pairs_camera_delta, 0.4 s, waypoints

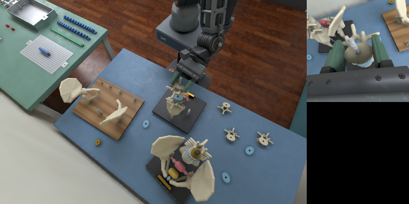R 100 -64 596, -55 81 23, -74 -59 32, 48. Base. Camera 868, -7 -40 -91

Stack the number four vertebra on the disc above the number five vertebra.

position x=+6 y=+26 z=+59 rotation rx=+0.0 ry=+0.0 rz=-0.1 grip=-10 | base forward=+0 left=+0 turn_left=+0.0
